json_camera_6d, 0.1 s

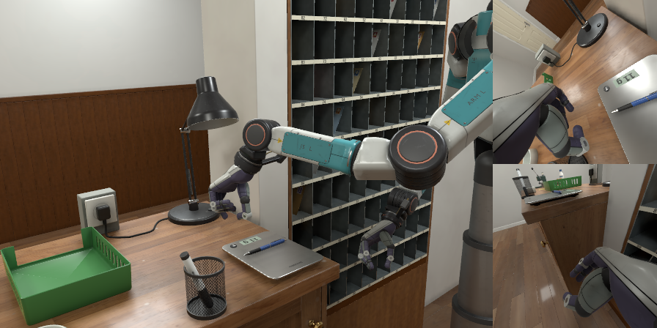R 382 290 1216, 3 88 -48, -97 13 18, 30, tips 15 25 122, 21 70 123, 4 71 122, -12 71 120, -28 72 108. L -34 134 987, 2 100 -5, 80 -5 -59, 13, tips 17 -25 104, 17 -69 105, 6 -36 86, -8 -31 78, -18 -32 70. Camera 1407, -3 -97 -25
{"right": {"position": [0.382, 0.290, 1.216], "rotation": [-0.223, -0.460, -0.860, -0.974, 0.132, 0.183], "gripper": 0.030, "thumb": [0.015, 0.025, 0.122], "index": [0.021, 0.070, 0.123], "middle": [0.004, 0.071, 0.122], "ring": [-0.012, 0.071, 0.120], "little": [-0.028, 0.072, 0.108]}, "left": {"position": [-0.034, 0.134, 0.987], "rotation": [0.594, 0.028, 0.804, 0.804, -0.048, -0.593], "gripper": 0.013, "thumb": [0.017, -0.025, 0.104], "index": [0.017, -0.069, 0.105], "middle": [0.006, -0.036, 0.086], "ring": [-0.008, -0.031, 0.078], "little": [-0.018, -0.032, 0.070]}}

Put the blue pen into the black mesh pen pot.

{"right": {"position": [0.382, 0.290, 1.216], "rotation": [-0.225, -0.461, -0.859, -0.974, 0.132, 0.185], "gripper": 0.030, "thumb": [0.015, 0.025, 0.122], "index": [0.021, 0.070, 0.123], "middle": [0.004, 0.071, 0.122], "ring": [-0.012, 0.071, 0.120], "little": [-0.028, 0.073, 0.108]}, "left": {"position": [-0.026, 0.136, 0.999], "rotation": [0.649, -0.103, 0.754, 0.757, -0.010, -0.653], "gripper": 0.012, "thumb": [0.017, -0.024, 0.104], "index": [0.017, -0.068, 0.105], "middle": [0.006, -0.037, 0.086], "ring": [-0.009, -0.031, 0.078], "little": [-0.018, -0.033, 0.071]}}
